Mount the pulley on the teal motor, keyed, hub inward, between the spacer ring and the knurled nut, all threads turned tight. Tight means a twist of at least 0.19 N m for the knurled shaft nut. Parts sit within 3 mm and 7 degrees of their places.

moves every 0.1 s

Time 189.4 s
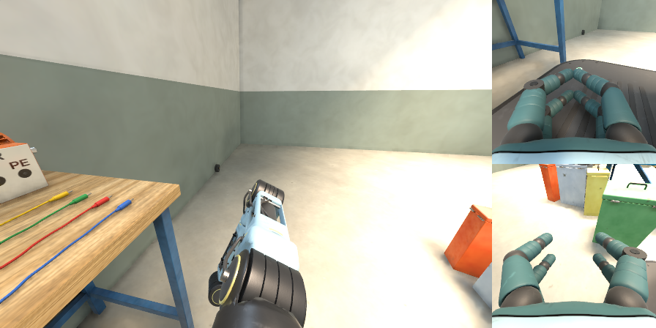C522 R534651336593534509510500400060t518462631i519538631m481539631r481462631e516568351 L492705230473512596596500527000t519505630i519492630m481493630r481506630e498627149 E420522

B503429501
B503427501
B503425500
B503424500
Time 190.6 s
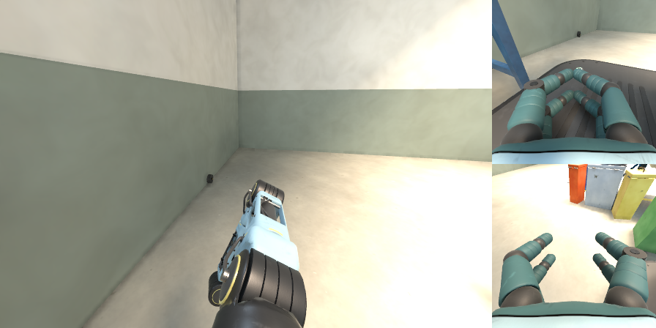C522 R534651336594534509510500400060t518462631i519538631m481539631r481462631e516568350 L492705229473512596596500527000t519505630i519492630m481493630r481506630e498627148 E420522

B503423501
B503424500
B503425500
B503427501
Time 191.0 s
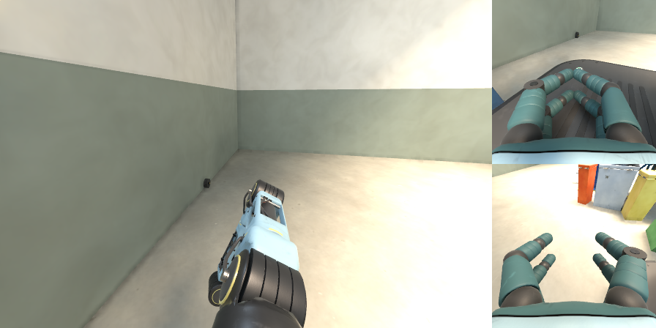C522 R534651336594534509510500400060t518462631i519538631m481539631r481462631e516568350 L492705229473512596596500527000t519505630i519492630m481493630r481506630e498627148 E420522

B503428501
B503430501
B503432500
B503435500
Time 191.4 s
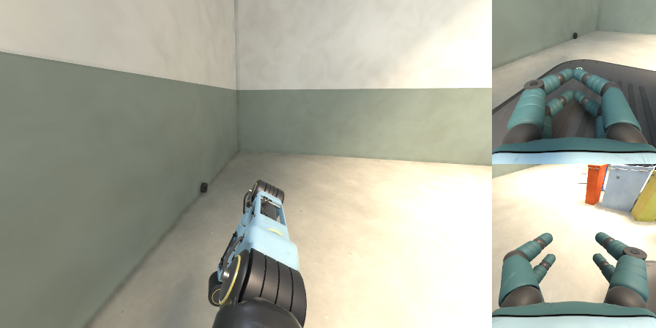C522 R534651336594534509510500400060t518462631i519538631m481539631r481462631e516568351 L492705229473512596596500527000t519505630i519492630m481493630r481506630e499627148 E420522

B503438500
B503440501
B502443501
B502446501
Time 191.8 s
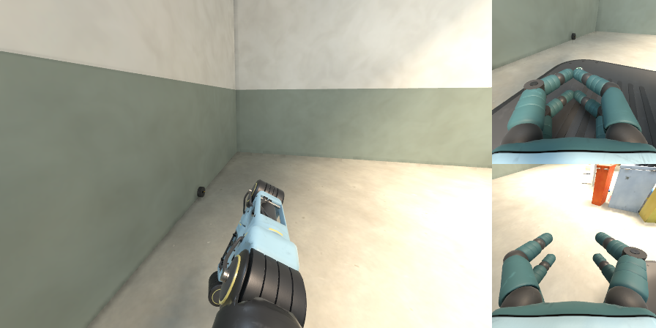C522 R534651336594534509510500400060t518462631i519538631m481539631r481462631e516568351 L492705229473512596596500527000t519505630i519492630m481493630r481506630e499627149 E420522

B502449500
B502452500
B502456500
B502459500
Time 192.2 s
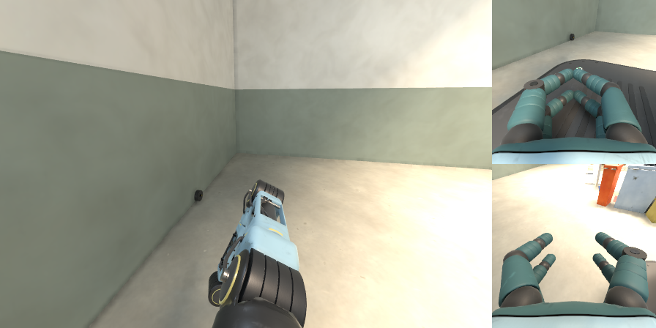C522 R534651336594534509510500400060t518462631i519538631m481539631r481462631e516568352 L492705229473512596596500527000t519505630i519492630m481493630r481506630e499627150 E420522

B502463500
B501467500
B501471501
B501475501
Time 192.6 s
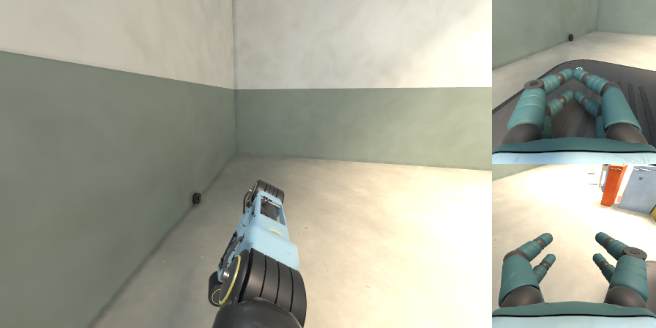C522 R534651336594534509510500400060t518462631i519538631m481539631r481462631e516568353 L492705229473512596596500527000t519505630i519492630m481493630r481506630e499627151 E420522

B501479500
B501483500
B500487500
B500492500
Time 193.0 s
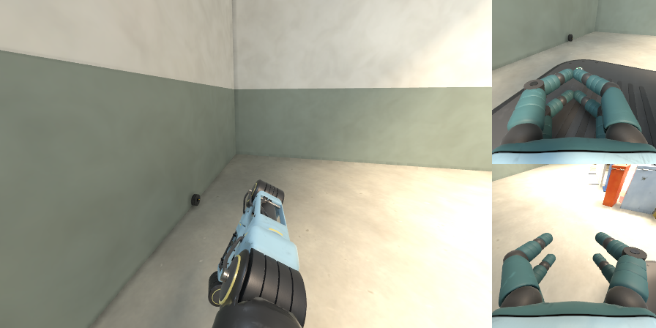C522 R534651336594534509510500400060t518462631i519538631m481539631r481462631e516568354 L492705229473512596596500527000t519505630i519492630m481493630r481506630e499627151 E420522

B500496500
B501498500
B501496500
B501492500
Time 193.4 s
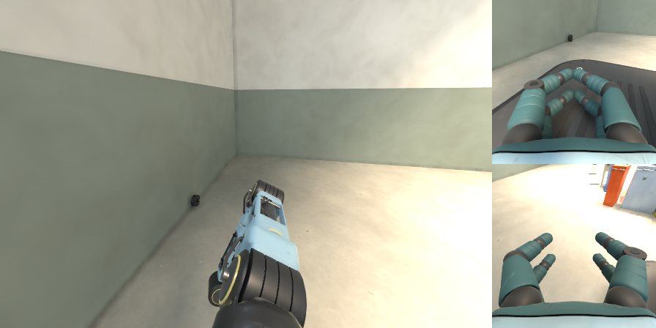C522 R534651336594534509510500400060t518462631i519538631m481539631r481462631e516568354 L492705230473512596596500527000t519505630i519492630m481493630r481506630e499627152 E420522

B502487500
B503482500
B503478500
B504474500
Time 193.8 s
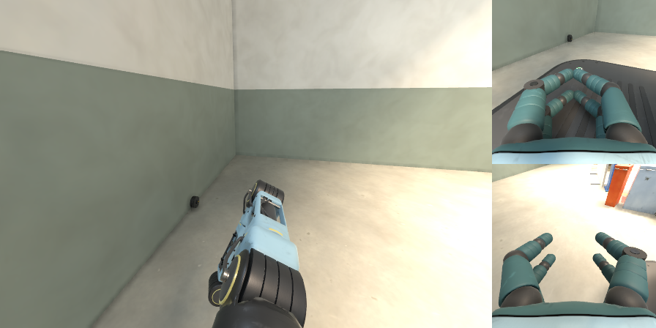C522 R534651336594534509510500400060t518462631i519538631m481539631r481462631e516568353 L492705230473512596596500527000t519505630i519492630m481493630r481506630e499627151 E420522

B505471500
B505467500
B505463500
B506459500
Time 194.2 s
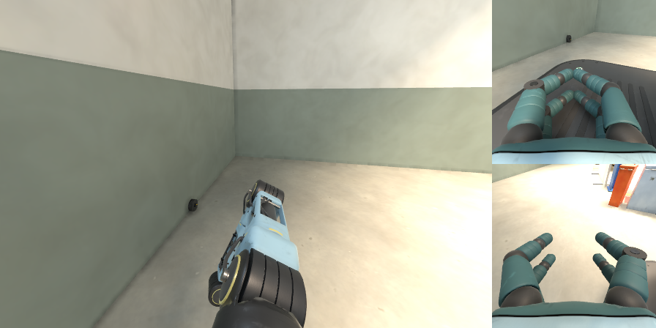C522 R534651336594534509510500400060t518462631i519538631m481539631r481462631e516568352 L492705230473512596596500527000t519505630i519492630m481493630r481506630e499627150 E420522

B507456500
B508452500
B508449500
B508446500
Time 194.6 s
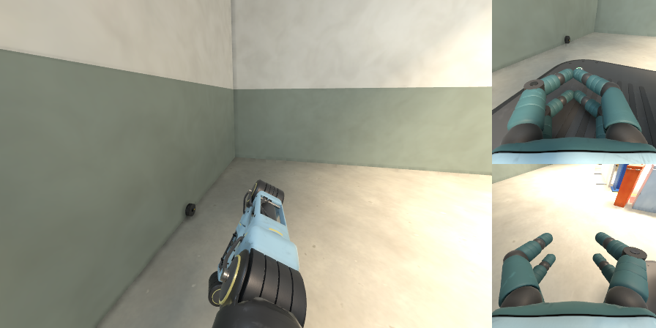C522 R534651336594534509510500400060t518462631i519538631m481539631r481462631e516568352 L492705230473512596596500527000t519505630i519492630m481493630r481506630e499627149 E420522

B509443500
B509440500
B510437500
B510435500
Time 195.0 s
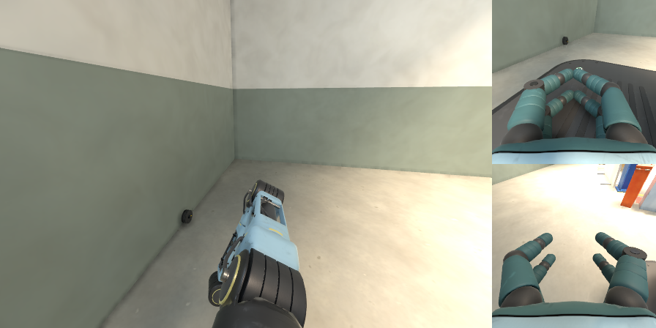C522 R534651336594534509510500400060t518462631i519538631m481539631r481462631e516568351 L492705230473512596596500527000t519505630i519492630m481493630r481506630e499627149 E420522

B510433500
B510431500
B511428500
B512427500
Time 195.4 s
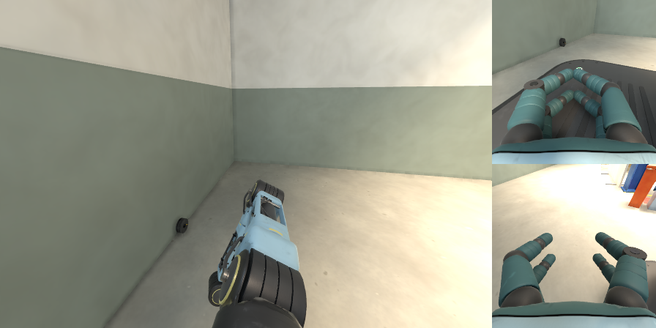C522 R534651336594534509510500400060t518462631i519538631m481539631r481462631e516568351 L492705230473512596596500527000t519505630i519492630m481493630r481506630e499627148 E420522

B512426500
B512425500
B511423500
B512423500
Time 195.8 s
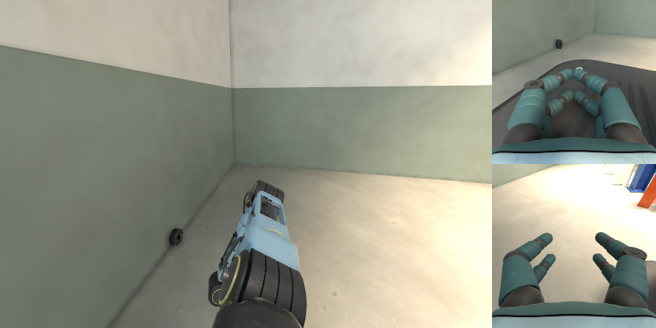C522 R534651336594534509510500400060t518462631i519538631m481539631r481462631e516568350 L492705230473512596596500527000t519505630i519492630m481493630r481506630e499627148 E420522

B512422500
B512422500
B512422500
B512423500
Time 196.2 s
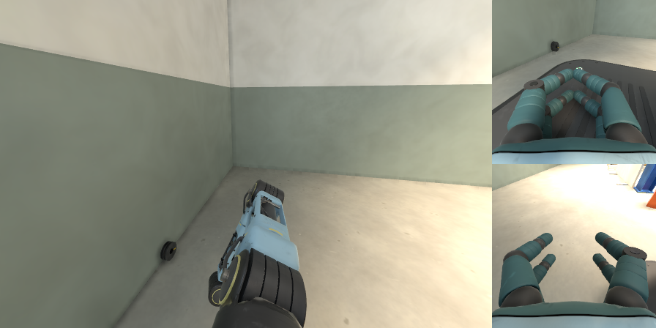C522 R534651336594534509510500400060t518462631i519538631m481539631r481462631e516568350 L492705229473512596596500527000t519505630i519492630m481493630r481506630e499627148 E420522

B512423500
B512423500
B512424500
B511426500
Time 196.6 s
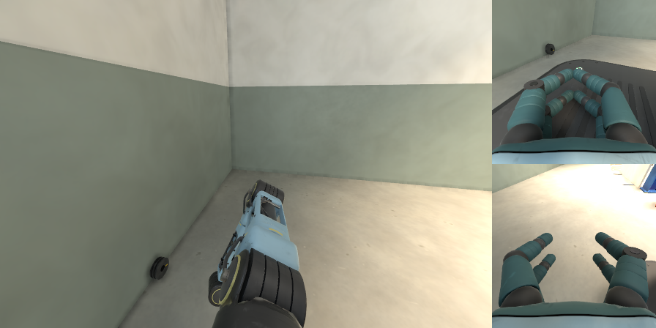C522 R534651336594534509510500400060t518462631i519538631m481539631r481462631e516568350 L492705229473512596596500527000t519505630i519492630m481493630r481506630e499627148 E420522

B511427500
B511428500
B511430500
B511432500
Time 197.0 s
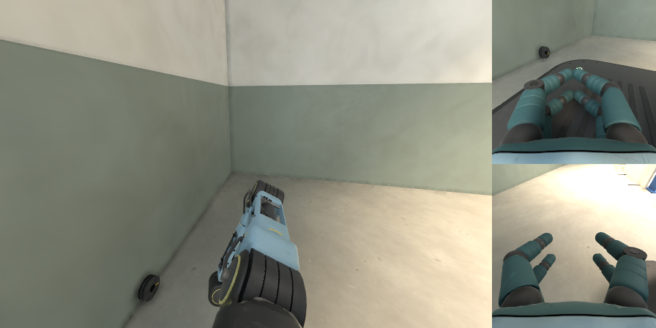C522 R534651336594534509510500400060t518462631i519538631m481539631r481462631e516568350 L492705229473512596596500527000t519505630i519492630m481493630r481506630e499627148 E420522

B510434500
Lr500496499 B510437501
B509440501
B509442500
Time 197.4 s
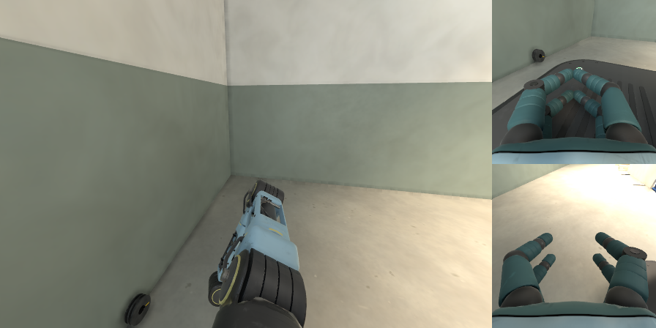C522 R534651336594534509510500400060t518462631i519538631m481539631r481462631e516568351 L492705229473512596596500527000t519505630i519492630m481493631r481506630e499627149 E420522

Lr500497499 B508445499
B508448500
B508451500
B507454500
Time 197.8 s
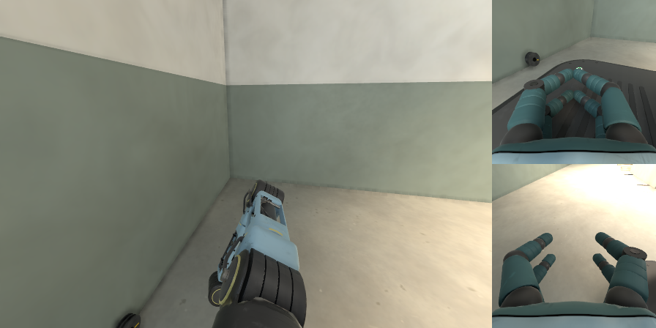C522 R534651336594534509510500400060t518462631i519538631m481539631r481462631e516568352 L492705229473512596596500527000t519505630i519492630m481493631r481506630e499627149 E420522

B506458500
B506462500
B506466500
B505470500
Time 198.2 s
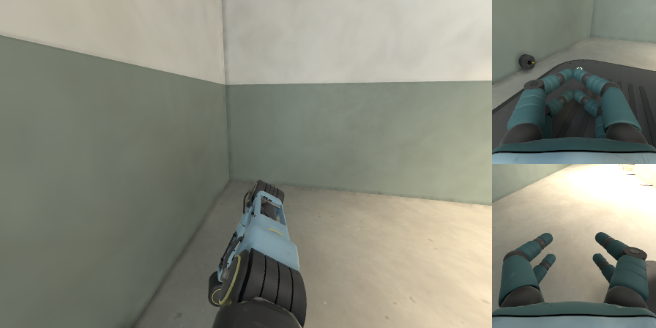C522 R534651336594534509510500400060t518462631i519538631m481539631r481462631e516568352 L492705229473512596596500527000t519505630i519492630m481493631r481506630e499627150 E420522

B504474500
B503477500
B503481500
B502486500
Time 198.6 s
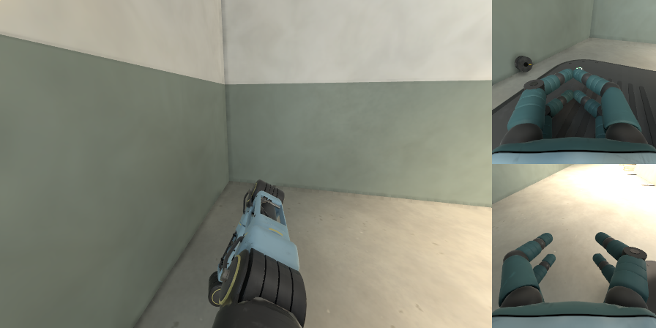C522 R534651336594534509510500400060t518462631i519538631m481539631r481462631e516568353 L492705229473512596596500527000t519505630i519492630m481493631r481506630e499627151 E420522

B502490500
B501494500
hold
hold
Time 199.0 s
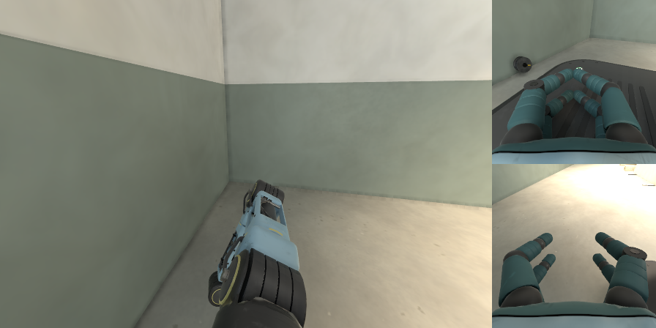C522 R534651336594534509510500400060t518462631i519538631m481539631r481462631e516568354 L492705229473512596596500527000t519505630i519492630m481493631r481506630e499627152 E420522

hold
E505503
E524513
E554529
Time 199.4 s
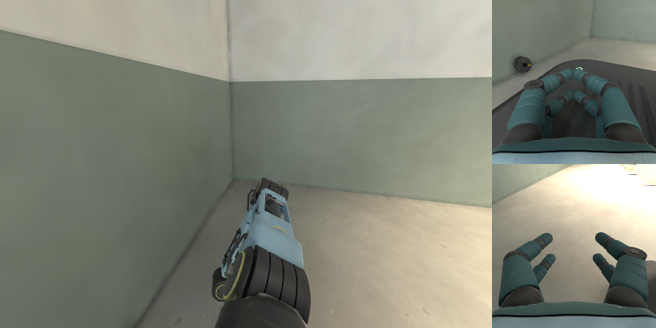C523 R539651335594534505505500400060t518462631i519538631m481539631r481462631e522568354 L492705230478512597597500523000t519505630i519492630m481493631r481506630e495626152 E423523

E589547
E619562
E638571
E643573
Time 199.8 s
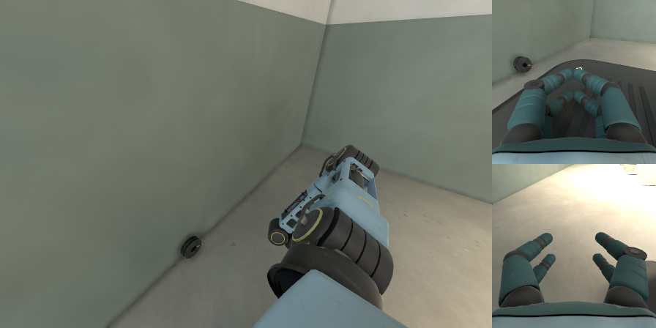C538 R585645308585534461458500409060t518462631i519538631m481539631r481462631e579562332 L494699237525512596597500475000t519505630i519492630m481493631r481506630e461621167 E451538

E632568
E608556
E573538
hold
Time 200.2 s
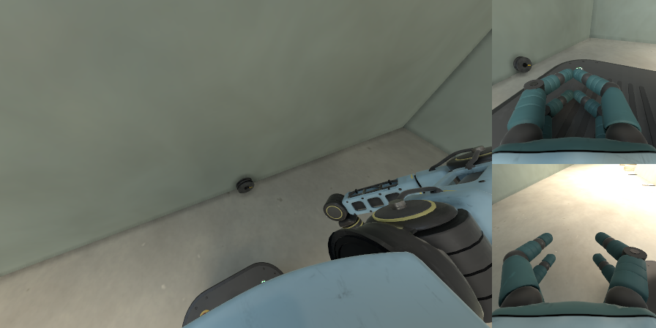C551 R610641269560534428423500436060t518462631i519538631m481539631r481462631e615558293 L499695243564512576577500436000t519505630i519492630m481493631r481506630e439617194 E476551

hold
hold
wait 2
Lr500498499
hold
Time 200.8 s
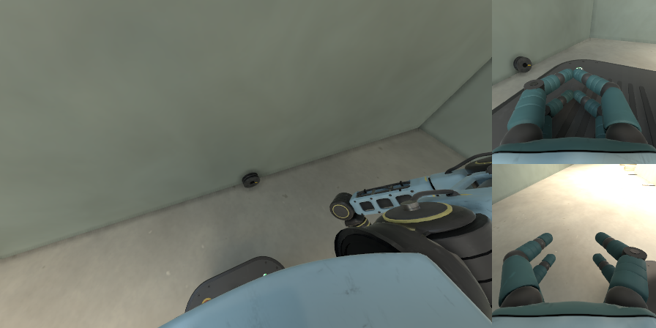C552 R612641265558534426421500438060t518462631i519538631m481539631r481462631e617558290 L499695244566512574574500433000t519505630i519492630m481493631r481506630e437616196 E478552

R497502501502502500500 L497495505
R492506502505505501500 L492486514
R486512504509509502500 L485475524
R480517505512512503500 L480465533501501499500r500497499
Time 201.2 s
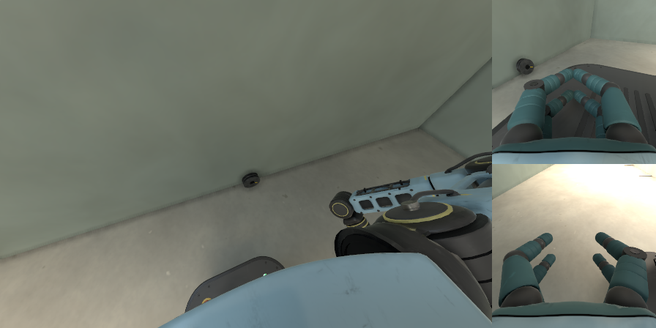C552 R608644266552540425417503444060t518462631i519538631m481539631r481462631e617558290 L496689249566513574574500433000t519505630i519492630m481493631r481506630e431615194 E478552

R477521506515515503500 L477459539
R475522507516516503500 L475456542
R474522507516516503500 L475455543
R474521508516516504500 L475455542501501499500
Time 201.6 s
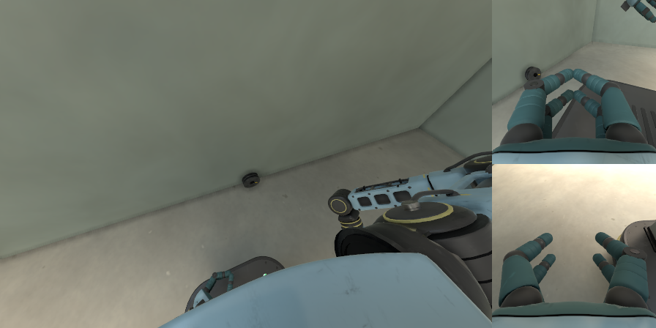C552 R599652268536555425408508461060t518462631i519538631m481539631r481462631e617558290 L487674264567512573574500432000t519505630i519492630m481493631r481506630e416608193 E478552

R473519509516517504500 L475454542
R473517512515518503500 L475454542502501498500
R472515515514519503500 L476454541
R471514516513520504500 L476454541
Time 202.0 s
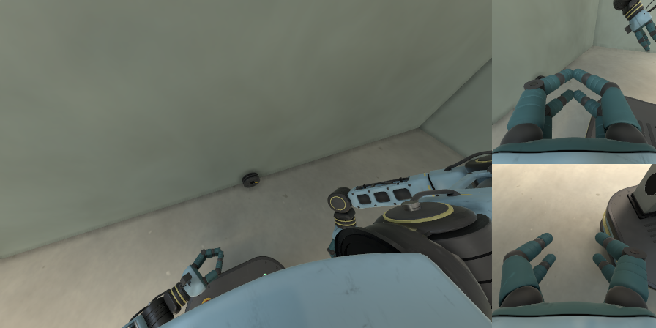C552 R589658273518569430402510484060t518462631i519538631m481539631r481462631e617558290 L479658278568511572573500431000t519505630i519492630m481493631r481506630e405601196 E478552

R470513517512520504500 L476453540502500499500
R470513517512520504500 L476453540502501499500
R470512518512520504500 L477453540
R471510519511520504500 L477453539501501499500
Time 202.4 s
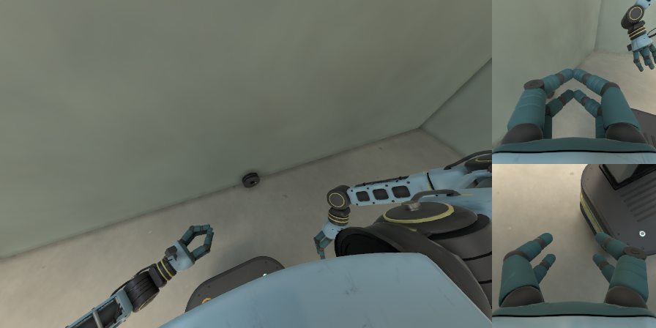C552 R578663279499579439401505509060t518462631i519538631m481539631r481462631e617558290 L470642292569509572572500431000t519505630i519492630m481493631r481506630e396594201 E478552

R472508521510520504500 L477452539501501498500
R473505523509521504500 L476452539
R473503524509521505500 L476452539502501499500
R473502525508521505500 L477452539502501499500
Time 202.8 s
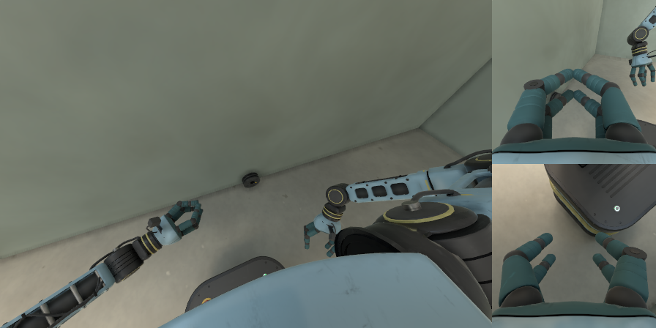C552 R568665287480584450406498534060t518462631i519538631m481539631r481462631e617558290 L462625306570508571571500430000t519505630i519492630m481493631r481506630e389586208 E478552

R474502524508521505500 L477452538
R475502523508521505500 L478454537
R479501520507518504500 L481460532501500499500
R483501515505513503500 L485468525
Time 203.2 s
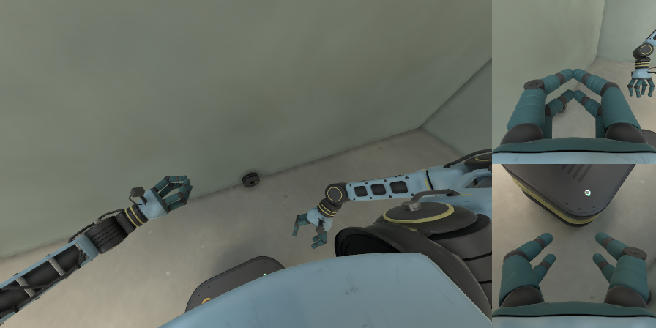C552 R559666295466587463417490554060t518462631i519538631m481539631r481462631e617558290 L454609319571506571571500429000t519505630i519492630m481493631r481506630e384578216 E478552

R489500509503508502500 L490479516501500499500
hold
hold
R500500500
hold
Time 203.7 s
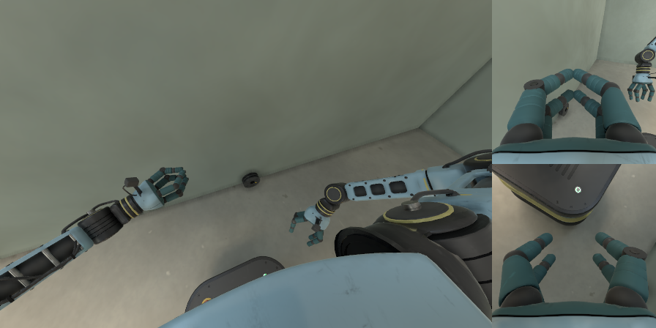C552 R557666297463587467420488558060t518462631i519538631m481539631r481462631e617558291 L452606322571505571571500429000t519505630i519492630m481493631r481506630e384576218 E478552

hold
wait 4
R501502504501505500500
R502505509502509500500
R502508516503515500500
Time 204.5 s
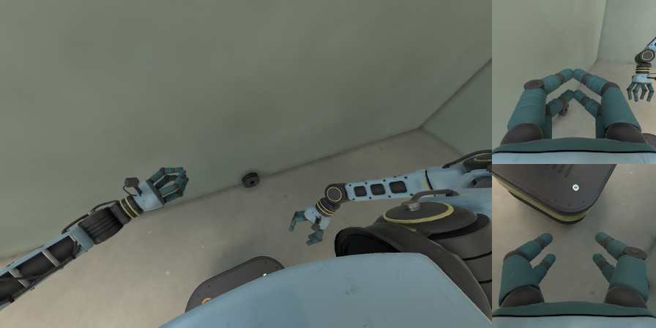C552 R557667299461587469422487562060t518462631i519538631m481539631r481462631e617558291 L453606322571505571571500429000t519505630i519492630m481493631r481506630e384576218 E478552

R502510520504519501500
R502512523505522501500
R503512524505523501500
R503512525505523500500
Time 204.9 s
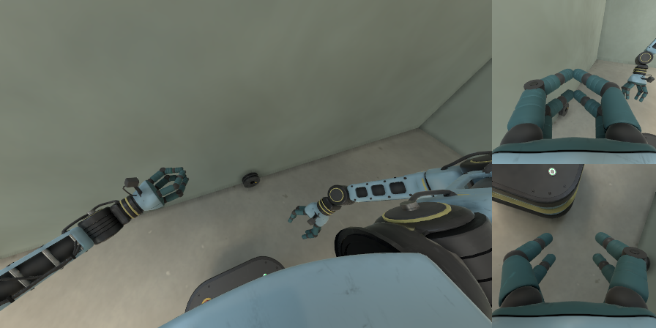C552 R558671307455588484440483578060t518462631i519538631m481539631r481462631e617559291 L453606322571505571571500429000t519505630i519492630m481493631r481506630e384576218 E478552

R502512524505523500500
R501512524504523501500
R498510522504523502500
R493505520503523503500
